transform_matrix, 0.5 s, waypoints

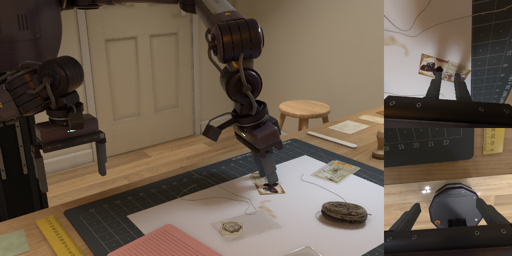R 372 47 773, 0 0 -100, 0 -100 0, 110. L 590 376 768, 8 30 -95, -97 26 0, 24. Camera 1131 -170 1135, -78 53 -33, 56 83 -3
right matrix: 1.000 0.000 -0.002 0.372 0.000 -1.000 -0.002 0.047 -0.002 0.002 -1.000 0.773; gripper: 0.110
left matrix: -0.245 -0.966 0.078 0.590 -0.918 0.257 0.301 0.376 -0.311 0.003 -0.950 0.768; gripper: 0.024

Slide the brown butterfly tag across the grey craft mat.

right matrix: 1.000 0.000 -0.001 0.372 0.000 -1.000 -0.001 0.047 -0.001 0.001 -1.000 0.773
left matrix: 0.079 -0.996 -0.027 0.559 -0.948 -0.084 0.308 0.375 -0.309 0.001 -0.951 0.767
